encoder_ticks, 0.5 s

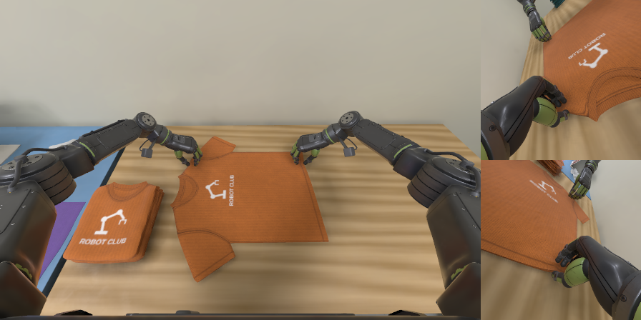R joints 68 36 -81 47 121 -66 -86, 574 -239 16, 2 6 -100, 14 99 6, 17, tips 15 28 125, 21 61 125, 4 59 125, -13 59 122, -28 61 109. L joints 70 35 -87 53 124 -60 -80, 567 189 16, 0 -7 -100, -13 99 -7, 13, tips 15 -31 124, 21 -59 125, 4 -58 125, -12 -56 122, -28 -61 109. Torso joints 428. Base. Head 0 50. Camera 99 0 593, 64 0 -77, 0 -100 0
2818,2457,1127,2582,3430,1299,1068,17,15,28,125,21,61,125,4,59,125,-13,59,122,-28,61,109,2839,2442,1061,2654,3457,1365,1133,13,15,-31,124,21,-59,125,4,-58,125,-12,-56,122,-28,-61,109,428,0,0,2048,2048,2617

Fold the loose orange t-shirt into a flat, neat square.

2815,2448,1128,2578,3429,1302,1068,0,15,40,124,21,52,125,4,49,125,-13,49,122,-28,51,109,2835,2434,1063,2649,3456,1368,1133,0,15,-40,124,21,-49,125,4,-48,125,-12,-47,121,-28,-53,109,428,0,0,2048,2049,2617
